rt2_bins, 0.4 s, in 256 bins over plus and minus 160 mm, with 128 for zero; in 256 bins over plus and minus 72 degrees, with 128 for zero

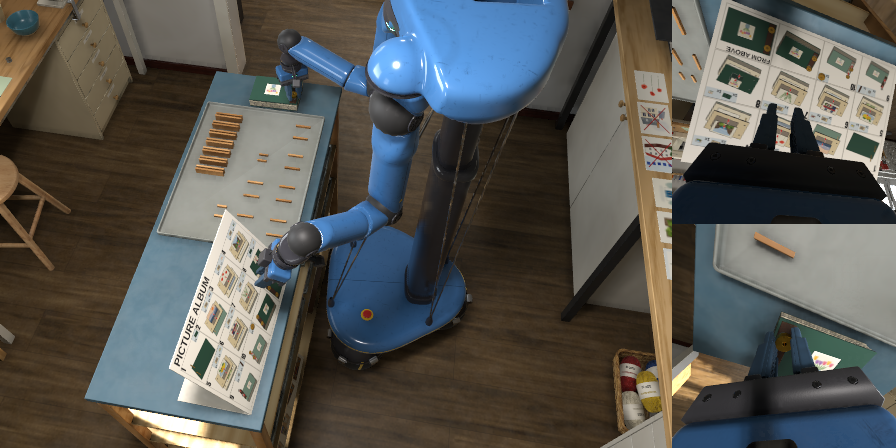R 380 -352 57, 0 0 -100, 89 45 0, 22. L 371 423 210, 50 0 -87, 0 100 0, 22. Base. Camera 155 1089 1510, 3 -54 -84, -100 -6 1

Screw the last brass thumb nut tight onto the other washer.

0 130 128 128 128 128 43 254 128 128 128 128 128 128 195 128 128 128
